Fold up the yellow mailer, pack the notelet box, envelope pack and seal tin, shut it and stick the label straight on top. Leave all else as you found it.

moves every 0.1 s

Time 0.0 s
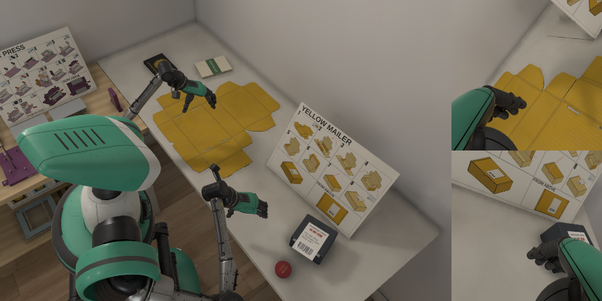C552 R514787408501600500598499521096t515488623i521606624m504606625r487607622l472604602e495763320 L470771515500600500402500479096t515512623i521394624m504394625r487393622l472396602e389776483

hold
R500499500 L500499500
R500498500e503504502 L500498500e503504503
Re505509504 Le505507506
R500501500e506512504 L500500500e505509507
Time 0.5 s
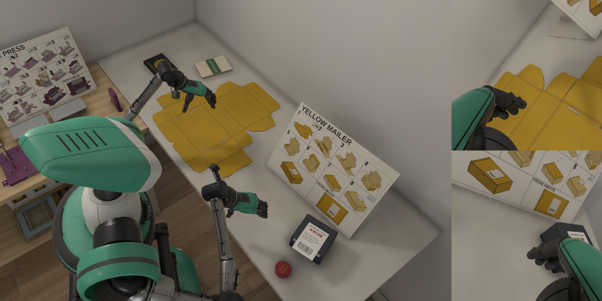C552 R514787408501600500598499521096t515488623i521606624m504606625r487607622l472604602e496765321 L470771515500600500402500479096t515512623i521394624m504394625r487393622l472396602e390777484

Re506509504 L500500500e504507506
L500500500
hold
hold
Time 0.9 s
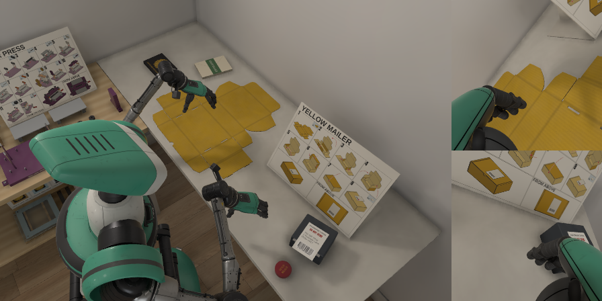C552 R514787408501600500598499521096t515488623i521606624m504606625r487607622l472604602e497767322 L470771515500600500402500479096t515512623i521394624m504394625r487393622l472396602e391779486

hold
hold
hold
B500503504
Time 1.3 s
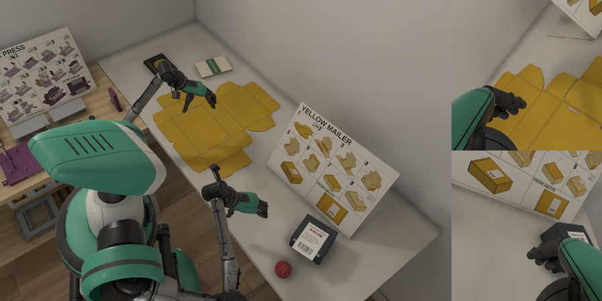C552 R514787408501600500598499521096t515488623i521606624m504606625r487607622l472604602e497767322 L470771515500600500402500479096t515512623i521394624m504394625r487393622l472396602e391779486

B500512512
B500522522
B500532532
B500540541
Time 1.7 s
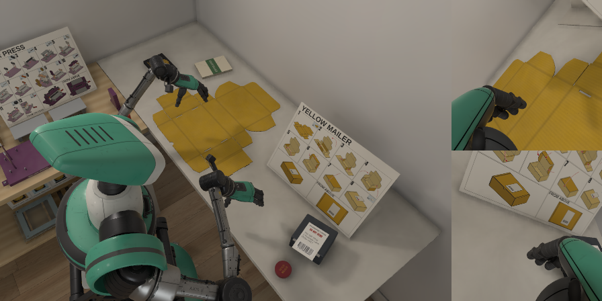C552 R510787422501600500596499528096t515488623i521606624m504606625r487607622l472604602e499767336 L460771526500600500404500473096t515512623i521394624m504394625r487393622l472396602e382779493

B500547548
B499550553
B498553555
B499553555
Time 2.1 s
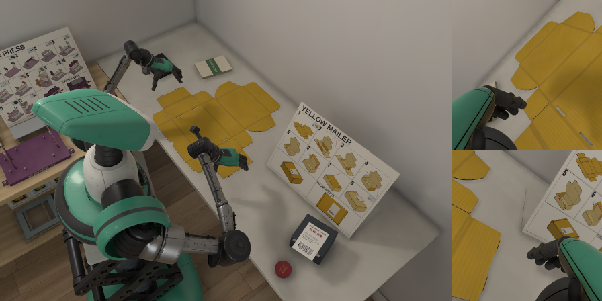C552 R499787454501600500592499540096t515488623i521606624m504606625r487607622l472604602e499767371 L435771550500600500408500460096t515512623i521394624m504394625r487393622l472396602e359779508

B499551552
B499546547
B500539540
B500531532
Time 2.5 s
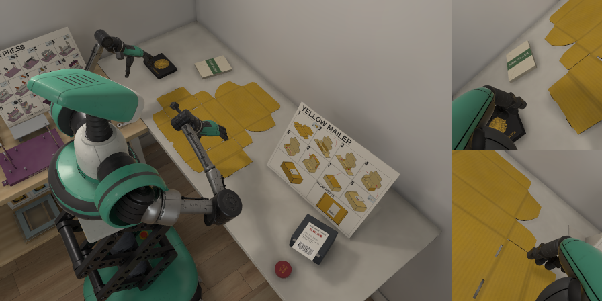C552 R479787490501600500584499554096t515488623i521606624m504606625r487607622l472604602e494767403 L400772574500600500416500446096t515512623i521394624m504394625r487393622l472396602e337779519

B500521522
B500510511
hold
hold
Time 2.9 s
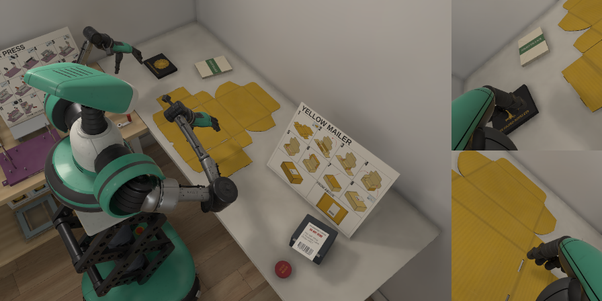C552 R473787498501600500582499558096t515488623i521606624m504606625r487607622l472604602e491767412 L391771579500600500418500443096t515512623i521394624m504394625r487393622l472396602e330779521

hold
hold
hold
Lm500503500
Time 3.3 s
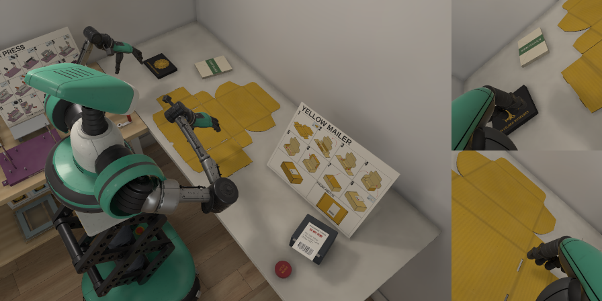C552 R473787498501600500582499558096t515488623i521606624m504606625r487607622l472604602e492767412 L391771579500600500418500443096t515512623i521394624m504394625r487393622l472396602e330779521

Li498500500m500520498r500513502l500503502
Li496500500m500547483r501546492l502524507
Li495500500m502554459r502560468l506556494
Lm503536455r502546450l507559464
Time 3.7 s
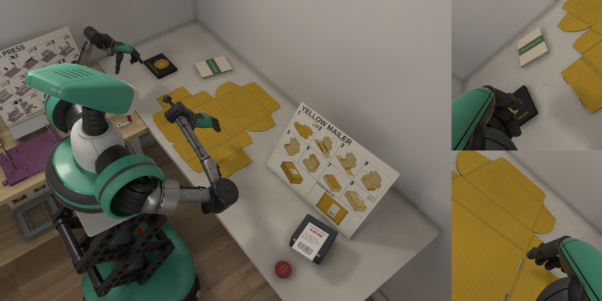C552 R473787497501600500582499558096t515488623i521606624m504606625r487607622l472604602e492767411 L392771578500600500418500443078t515512623i517394624m504443605r488442610l475427609e330779521

Li498500500m502513470r502519460l504535454
Ll501506469
Lm500501496l500499488
Lm500500499r500500495
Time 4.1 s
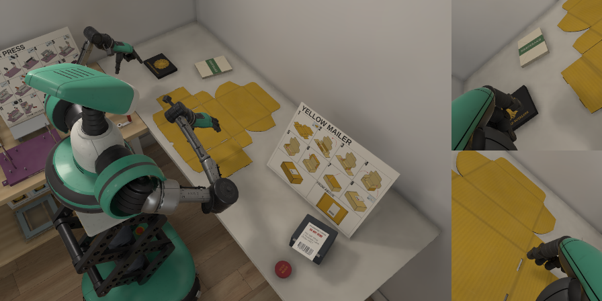C552 R473787497501600500582499558096t515488623i521606624m504606625r487607622l472604602e492767411 L392771578500600500418500443072t515512623i515395624m506456575r490461571l479461562e330779521

Rm500497500 Lr500499495l500500497
Ri498500500m500480498r500487501l500497502 Lr500500498
Ri496500500m500453483r500460494l502476507 Lr500500499
Ri495500500m502446459r502440468l506444494
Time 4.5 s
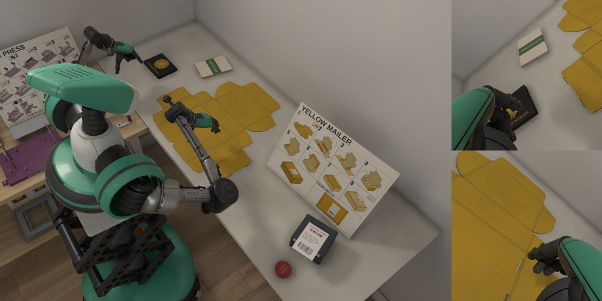C552 R473787497501600500582499558090t515488623i519605624m504580621r487587622l472596606e492767411 L392771578500600500418500443072t515512623i515394624m506456575r490460567l478461560e330779521

Rm503464455r503452451l507441464
Ri498500500m502487470r502479456l504466454
Rr501496477l501494469
Rm500499496l500501488
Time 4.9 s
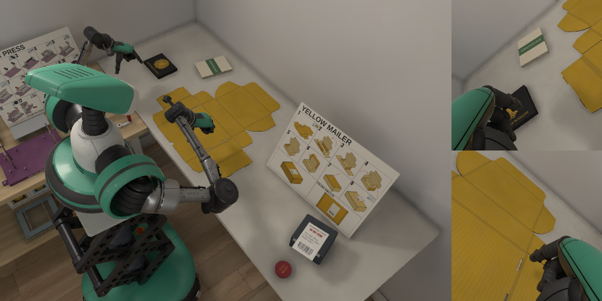C552 R473787497501600500582499558072t515488623i515605624m506544576r490540569l478539565e492767411 L392771578500600500418500443072t515512623i515394624m506456575r490460566l478461559e330779521

Rt500501500i500499500r500500497l501500495 Lt500499500i500501500
R506499499501495500500t500506502i500493502 L509501500500505499500t500494502i500506502
R513499499501488500500t500511501i500489501l500500499 L521504500500512499500t500489501i500511501
R518499499502484500500t500514500i500485497 L528505500500516498500t500486500i500515498
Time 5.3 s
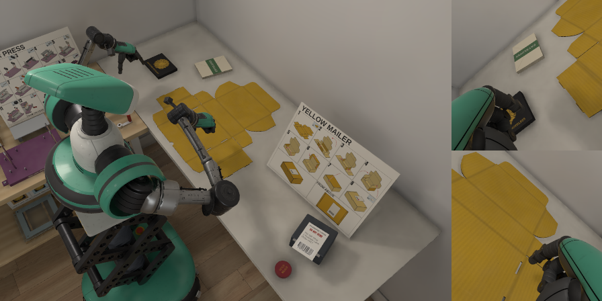C552 R476787497501600501576499564062t515494625i515598626m506543574r490540566l479539560e493766408 L396772578501600500414500450062t515506625i515401626m506456575r490460566l478461559e331778523

R519498499502483500500t500511497i500489494 L529505499500517498500t500489497i500511495
R518499499502483500500t500509493i500489487 L529505500500517498500t500491493i500510488
R518498499502483500500t500511486i500491486 L528505500500517498500t500489486i500510485
R519499499502483500500t501510485i500496492 L528505500500517497500t501490486i500504493
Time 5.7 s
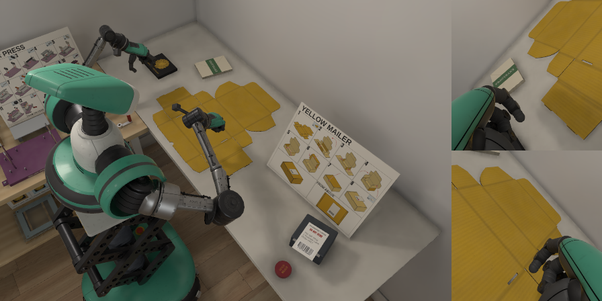C552 R484787497501600503557497582036t516510617i515580612m506543574r490540566l478539560e496764397 L408775578502600499404502473037t516490617i515420613m506456575r490460566l478461559e334775529

R519498499503483499500t500504491i501498495 L529505500500517497500t500496492i501503495
R519499499503483500500t499501499i500498500 L529505500500517497500t499498498i500502499m500500499
R519499499502483500500t499499500i500500499 L529505500500517497500t499501500i500500499
R518499499502483500500t500503499i500498499l501500499 L529506500500517497500t500498499i500502499
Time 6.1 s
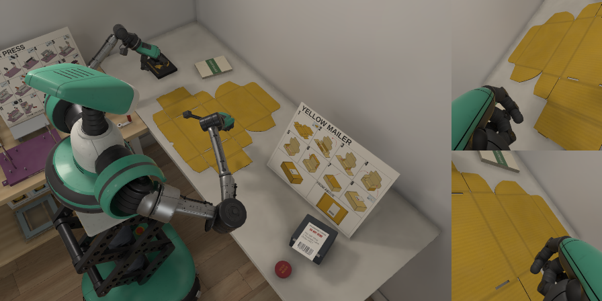C552 R492786497500600506535494594031t515515609i516578609m506543574r490540566l478539560e497761389 L421777578505600497400505499030t515485609i516422609m506456574r490460566l478461559e339771536

R518498499502484500500t501507498i501494498m500500497r500501498l501500498 L529505501500517498500t500501499i500499499
R519498499502484500500t500501499i500500499m500500499r500500499l500500499e503491491 L528505500500517498500t500498499i500502499
R519498499502483500500i500503500m500500501r500500501l500500501 L528505500500517497500t501494499i501506499m500500497r500500497l501500498
R519498499502483500500t500497500l500500501 L529506500500517497500t501500500i500499500m500500501r500499500l501500500
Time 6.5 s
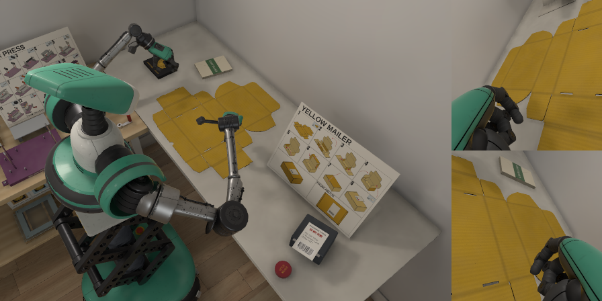C552 R500785496499600509510492599027t516518607i516577607m506543573r490540565l479539559e499758386 L434779578507600495403508525027t516482608i516425608m506456573r490460565l479461559e349768542

R519499499503483499500 L529506500500517497500t501502500i500497500
R519499499503483499500 L529505500500517497500m500500502l500500501
R519499499502483500500 L529505500500517498500t500501499
R518499499502484500500 L529506500501516498500
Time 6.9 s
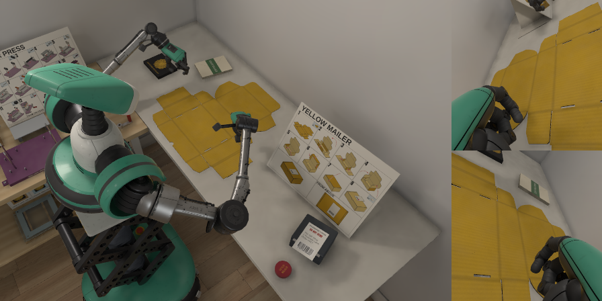C552 R507785496497599511488488599029t516516607i516578607m506543574r490540566l479539560e499757387 L445782578509599493412511546030t517484608i516422608m506456574r490460566l479461559e364766546

R517501500502484499500 L528507500501516498500
R516506502501486499500 L526511501500513498500
R515512504501489500500 L523516502500510498500
R513520507501493500500 L520523503500507499500
